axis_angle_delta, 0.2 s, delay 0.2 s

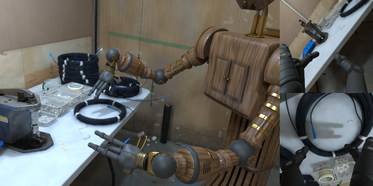R 561 -492 852, 14 -7 -99, 86 50 9, 99, tips 0 -59 145, 23 101 130, 0 58 146, -23 101 131. L 719 50 855, 47 -85 -24, -63 -14 -77, 39, tips 0 30 144, 23 -101 131, 0 -28 146, -23 -100 131. Camera 964 752 1381, -42 -83 -36, -90 42 7

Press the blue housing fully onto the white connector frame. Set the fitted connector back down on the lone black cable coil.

right position: 0.1 0.0 2.5; rotation: -0.41 -0.91 -0.01 5.9; gripper: 10.0; thumb: 0.0 0.0 0.0; index: 0.0 0.2 -0.1; middle: 0.0 0.0 0.0; ring: 0.0 0.3 -0.3
left position: 0.0 0.0 0.0; rotation: 0.48 0.23 0.85 0.1; gripper: 4.0; thumb: 0.0 -0.1 0.0; index: 0.0 -0.3 -0.3; middle: 0.0 0.0 0.0; ring: 0.0 -0.3 -0.3
